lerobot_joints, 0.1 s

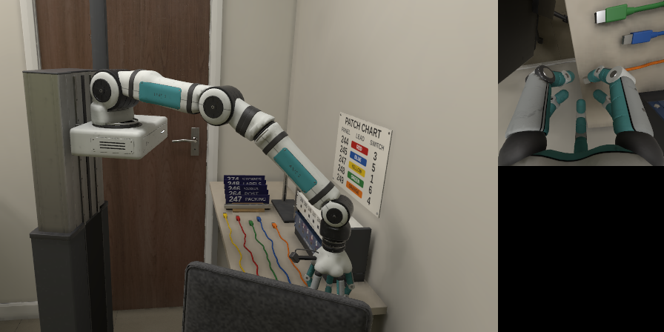R joints 21 86 44 1 50 -61, 706 -246 38, 0 1 -100, 77 64 1, 45, tips 0 -30 147, 30 -9 146, 18 25 147, -18 25 147, -29 -10 146. Torso joints 868. Base. Camera 500 -1167 651, -2 96 -27, 100 4 5
{"j1.pos": 21.1, "j2.pos": 85.7, "j3.pos": 44.5, "j4.pos": 0.5, "j5.pos": 49.6, "j6.pos": -61.3, "grip.pos": 29, "thumb_x.pos": 0.0, "thumb_y.pos": -30.5, "thumb_z.pos": 146.8, "index_x.pos": 29.5, "index_y.pos": -9.3, "index_z.pos": 146.4, "middle_x.pos": 18.0, "middle_y.pos": 24.7, "middle_z.pos": 146.7, "ring_x.pos": -18.2, "ring_y.pos": 25.1, "ring_z.pos": 146.7, "little_x.pos": -29.2, "little_y.pos": -9.5, "little_z.pos": 146.5, "t1.pos": 868.0, "forward.pos": 0.0, "left.pos": 0.0, "turn_left.pos": 0.0}

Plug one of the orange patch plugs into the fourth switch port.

{"j1.pos": 22.2, "j2.pos": 82.1, "j3.pos": 50.4, "j4.pos": 4.6, "j5.pos": 46.1, "j6.pos": -61.8, "grip.pos": 29, "thumb_x.pos": 0.0, "thumb_y.pos": -30.6, "thumb_z.pos": 146.8, "index_x.pos": 30.2, "index_y.pos": -9.2, "index_z.pos": 146.5, "middle_x.pos": 17.8, "middle_y.pos": 24.6, "middle_z.pos": 146.8, "ring_x.pos": -18.1, "ring_y.pos": 25.3, "ring_z.pos": 146.6, "little_x.pos": -29.2, "little_y.pos": -9.7, "little_z.pos": 146.4, "t1.pos": 868.0, "forward.pos": 0.0, "left.pos": 0.0, "turn_left.pos": 0.0}
